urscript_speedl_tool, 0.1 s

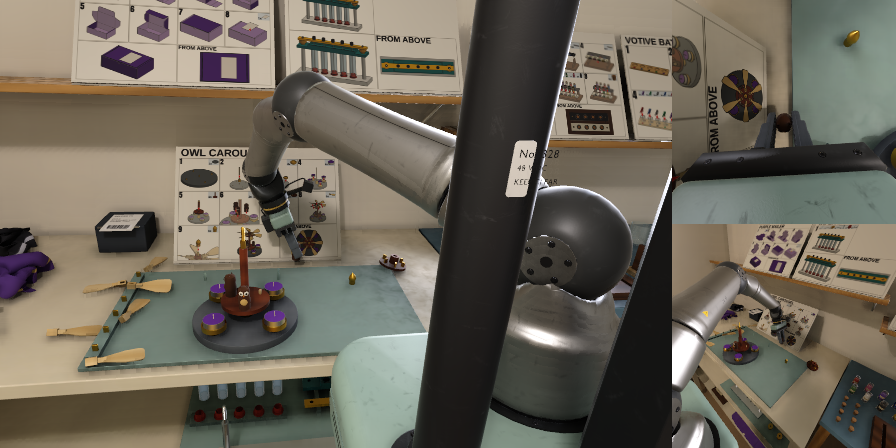R -80 446 951, 37 93 8, 22 0 -98, 21. Camera 1295, 1 36 93, 100 -4 0

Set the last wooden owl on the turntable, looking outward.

speedl(in_tool([0.023, 0.031, -0.098, 0.35, 0.00, -0.89]), a=5)
rq_move(219)
